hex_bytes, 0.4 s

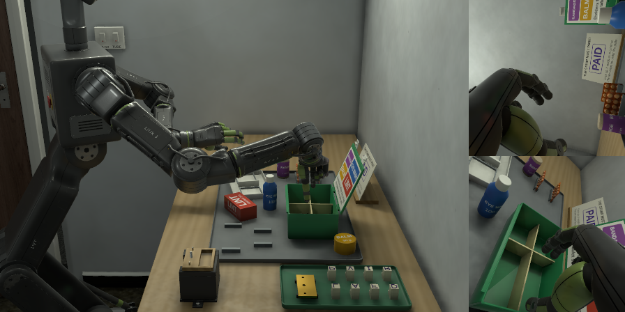R 193 646 1430, 8 100 4, 22 -5 97, 66, tips 15 7 124, 24 87 126, 6 88 125, -10 40 66, -21 39 59. L -17 613 1727, 70 39 60, -70 54 47, 58, tips 15 -10 124, 24 -83 125, 6 -83 125, -10 -40 66, -21 -39 60. Base. Camera 778, -1 35 94, 100 2 0

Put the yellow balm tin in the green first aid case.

60C4FA74B8457FDC6E41180080080080080080080080080080080080080080080080080080080080080064A800800800800800800800800800800800800800800800800800800
